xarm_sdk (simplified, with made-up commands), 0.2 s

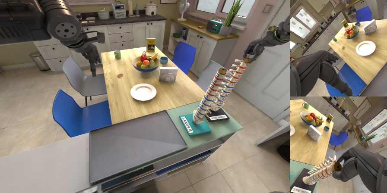R 577 -567 408, 0 1 -100, 98 -19 0, 12, tips 9 22 104, 15 56 105, 6 38 58, -9 35 52, -18 34 48. L 556 119 434, 0 0 -100, -100 0 0, 81, tips 13 10 103, 18 -89 104, 3 -90 105, -11 -90 102, -24 -88 86. Base. Head -8 44. Camera 136 -13 662, 71 -10 -70, -14 -99 0
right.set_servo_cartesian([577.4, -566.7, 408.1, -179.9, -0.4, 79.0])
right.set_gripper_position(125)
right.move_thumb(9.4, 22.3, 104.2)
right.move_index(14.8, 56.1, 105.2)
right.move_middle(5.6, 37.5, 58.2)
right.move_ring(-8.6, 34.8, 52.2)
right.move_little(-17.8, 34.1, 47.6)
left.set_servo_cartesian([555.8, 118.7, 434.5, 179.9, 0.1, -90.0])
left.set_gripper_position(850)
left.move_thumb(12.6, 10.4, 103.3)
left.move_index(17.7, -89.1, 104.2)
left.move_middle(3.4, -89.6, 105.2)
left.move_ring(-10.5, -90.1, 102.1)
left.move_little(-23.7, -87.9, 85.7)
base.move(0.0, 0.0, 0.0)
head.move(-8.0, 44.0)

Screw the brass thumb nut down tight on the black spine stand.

right.set_servo_cartesian([576.9, -566.3, 408.7, -179.9, -0.4, 78.9])
right.set_gripper_position(114)
right.move_thumb(12.4, 21.4, 104.2)
right.move_index(12.3, 57.6, 105.2)
right.move_middle(5.6, 37.5, 57.9)
right.move_ring(-8.7, 34.8, 51.7)
right.move_little(-17.4, 34.1, 47.8)
left.set_servo_cartesian([555.4, 119.0, 434.7, 179.9, 0.0, -90.0])
base.move(0.0, -0.1, 0.0)
head.move(-8.1, 43.9)
